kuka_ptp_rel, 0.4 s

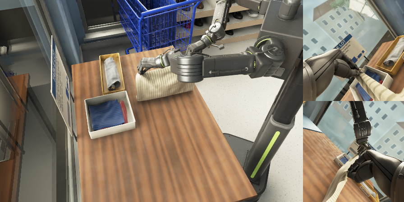R joints 87 34 -110 131 11 -45 82, 413 56 1081, 24 33 -91, 56 72 41, 0, tips 12 28 104, 18 39 104, 4 41 107, -11 38 102, -23 40 92. L joints 102 43 -127 110 17 -69 114, 613 223 1082, 45 12 -89, -86 -23 -46, 0, tips 12 -29 106, 18 -39 104, 4 -41 106, -11 -38 102, -23 -40 92. Torso joints 848. Base. Camera 127 1059 1906, 31 -60 -74, -90 -43 -3

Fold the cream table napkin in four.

R: PTP_REL {A1 -5.13, A2 -5.15, A3 -0.24, A4 -1.96, A5 -3.44, A6 -3.36, A7 1.64}
R: GRIP(0.1)
L: PTP_REL {A1 -5.13, A2 6.01, A3 2.04, A4 2.37, A5 -5.37, A6 0.52, A7 -1.45}
